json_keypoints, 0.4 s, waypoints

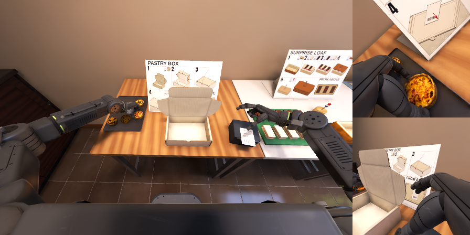R 442 -301 169, -4 78 -62, 93 25 26, 81, tips 13 -11 103, 20 89 104, 5 90 105, -8 34 56, -18 33 50. L 585 239 22, -4 -13 -99, -96 27 0, 36, tips 13 -4 105, 13 -69 105, 5 -36 62, -8 -34 56, -18 -32 50. Base. Head 0 53. Camera 128 -1 586, 61 0 -80, 0 -100 0
{"right": {"points": [446.6, -394.8, 243.8, 395.2, -313.3, 156.4, 489.1, -288.2, 182.5], "thumb": [12.6, -10.5, 103.2], "index": [19.7, 89.0, 104.3], "middle": [5.5, 89.6, 105.3], "ring": [-8.2, 33.6, 55.6], "little": [-18.1, 33.1, 50.2]}, "left": {"points": [589.2, 255.3, 140.3, 557.6, 246.7, 21.5, 611.8, 231.5, 21.5], "thumb": [12.8, -3.9, 104.7], "index": [12.8, -69.0, 105.2], "middle": [5.3, -36.5, 62.4], "ring": [-8.4, -33.8, 55.9], "little": [-17.8, -32.4, 50.5]}, "base": [0.0, 0.0, 0.000], "head": [-0.001, 0.918]}

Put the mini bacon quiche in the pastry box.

{"right": {"points": [446.4, -394.5, 244.0, 395.1, -313.0, 156.5, 489.0, -288.0, 182.6], "thumb": [12.5, -10.3, 103.3], "ring": [-7.8, 33.3, 56.0], "little": [-17.9, 33.2, 50.1]}, "left": {"points": [589.2, 255.0, 148.6, 566.2, 244.0, 29.8, 603.1, 233.7, 29.8], "thumb": [12.8, -18.0, 103.7], "index": [13.7, -55.0, 103.3], "middle": [5.3, -36.6, 57.6], "ring": [-8.4, -33.8, 52.6], "little": [-16.8, -32.7, 48.0]}, "base": [0.0, 0.1, 0.000]}
